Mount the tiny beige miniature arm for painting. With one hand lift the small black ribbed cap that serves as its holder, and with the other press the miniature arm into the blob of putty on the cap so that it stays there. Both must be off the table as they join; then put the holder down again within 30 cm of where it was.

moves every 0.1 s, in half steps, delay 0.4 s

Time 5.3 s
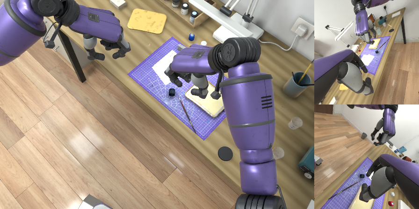C564 R531738383507600495416509553021t529548696i529615698m511576629r483570616l462568604e569697262 L456729412499600500401499489011t529445696i530391698m511424630r483430616l463432605e332704355

R472524519502478499500 L516506495500512500500
R477520516503480498500e451444543 L512506497502510499500
R481516511503484498500e459444536 L511504496502506499500
R488508507503490498500e464454530 L507502496500504500500
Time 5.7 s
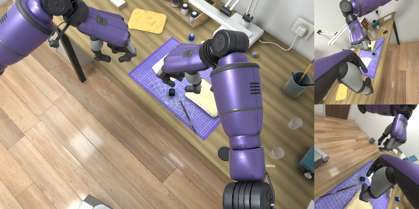C564 R526744388508600496408509537021t529548696i529615698m511576630r483570616l462568604e562693268 L461731411499600500400499500011t529445696i530391698m511424630r483430616l463432605e336705356

R492504502503496498500e474466522 L505500497
R497502499502498499500 L503498498501502497500
R498496497503500501500
L498498497
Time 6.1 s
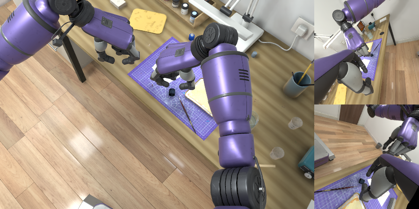C564 R520750392510599496403510520021t529548696i529615698m511576630r483570616l462568604e553682276 L465733411499600500400499508011t529445696i530391698m511424630r483430616l463432605e340704357

hold
hold
hold
hold
